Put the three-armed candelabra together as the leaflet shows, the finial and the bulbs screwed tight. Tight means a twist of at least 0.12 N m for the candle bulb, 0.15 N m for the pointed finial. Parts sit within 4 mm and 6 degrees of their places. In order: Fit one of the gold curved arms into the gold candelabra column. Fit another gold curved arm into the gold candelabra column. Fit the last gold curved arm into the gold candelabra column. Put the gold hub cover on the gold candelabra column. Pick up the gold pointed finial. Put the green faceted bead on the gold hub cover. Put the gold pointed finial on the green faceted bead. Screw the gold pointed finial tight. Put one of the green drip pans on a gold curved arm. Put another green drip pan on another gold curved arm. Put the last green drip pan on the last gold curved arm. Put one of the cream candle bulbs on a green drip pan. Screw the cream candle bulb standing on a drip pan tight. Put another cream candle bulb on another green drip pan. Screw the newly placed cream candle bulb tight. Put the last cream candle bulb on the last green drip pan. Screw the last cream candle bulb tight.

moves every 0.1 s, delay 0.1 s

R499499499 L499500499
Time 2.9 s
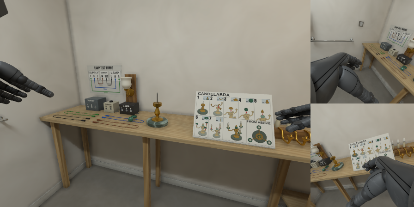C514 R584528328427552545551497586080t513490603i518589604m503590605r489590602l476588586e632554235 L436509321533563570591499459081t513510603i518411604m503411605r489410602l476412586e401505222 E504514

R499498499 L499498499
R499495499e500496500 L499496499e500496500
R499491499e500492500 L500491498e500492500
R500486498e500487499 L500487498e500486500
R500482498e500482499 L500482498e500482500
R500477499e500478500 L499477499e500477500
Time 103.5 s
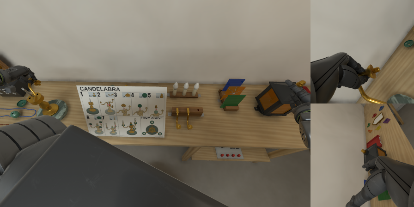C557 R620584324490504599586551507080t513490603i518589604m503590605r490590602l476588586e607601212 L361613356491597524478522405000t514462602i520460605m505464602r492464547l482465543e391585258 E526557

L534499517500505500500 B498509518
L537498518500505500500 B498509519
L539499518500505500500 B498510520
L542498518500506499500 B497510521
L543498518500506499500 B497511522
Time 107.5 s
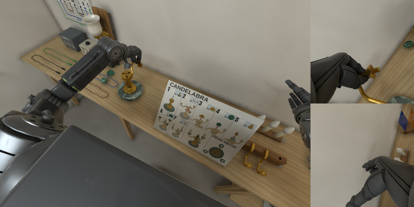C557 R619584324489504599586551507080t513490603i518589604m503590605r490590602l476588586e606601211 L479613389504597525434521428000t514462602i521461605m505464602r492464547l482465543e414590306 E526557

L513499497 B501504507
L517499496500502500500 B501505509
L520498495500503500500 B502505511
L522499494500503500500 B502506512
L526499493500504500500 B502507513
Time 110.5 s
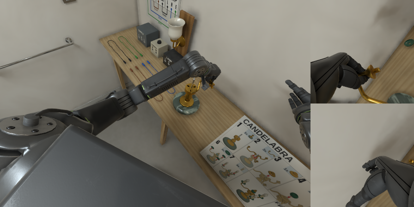C557 R619584324490503599586551507080t513490603i518589604m503590605r490590602l476588586e606601211 L566613357514597521410521462000t514461602i521461605m504465602r492464547l482465543e472598314 E526557

L531498476500505500500 B503509519
L529498477500505500500 B503509517
L526499479500504500500 B503508516
L523498480500504499500 B502507515
L521498481500504499500 B502507514
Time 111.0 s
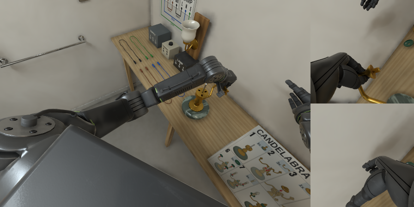C557 R619584324490503599586551507080t513490603i518589604m503590605r490590602l476588586e606601211 L578613348515597520408521468000t514461602i521461605m505465602r492464547l482465543e481597312 E526557

L519498482 B502506513
L517499484500503500500 B502505511
L515499486500503500500 B501505510
L512499488t511480489 B501504508
L509498490500502500500 B501503506
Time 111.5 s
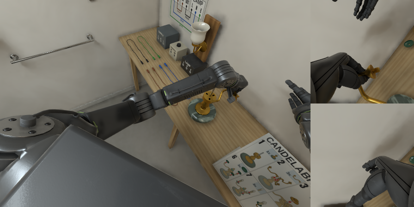C557 R619584324490503599586551507080t513490603i518589604m503590605r490590602l476588586e606601210 L588613341517597519406521473000t514461602i521461605m504465602r492464547l482465543e488596309 E526557

L506498492 B501502505
L504499494
L502499496 B500501501
hold
hold
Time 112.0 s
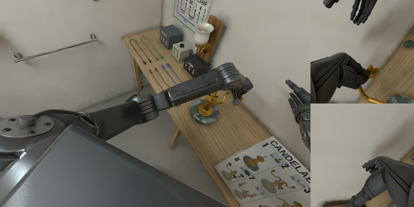C557 R619584324490503599586551507080t513490603i518589604m503590605r490590602l476588586e606601210 L591613338517597519406521475000t514461602i521461605m505465602r492464547l482465543e491595308 E526557

hold
hold
hold
Rm500498500
Ri498500500m500483498r500489501l500497502
Ri496500500m500460486r500467495l501480506
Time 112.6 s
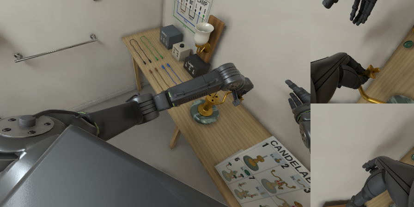C557 R619584324489503599586551507080t513490603i518589604m503588605r490590602l476588586e606601211 L591613338517597519406521475000t514461602i521461605m504465602r492464547l482465543e491595308 E526557

Ri496500500m501452466r501448474l505453495
Ri497500500m502466461r502458457l506448471
Rm502486471r502477462l504467461
Rr501495480 Lt510481489i493517490
Rl500501487
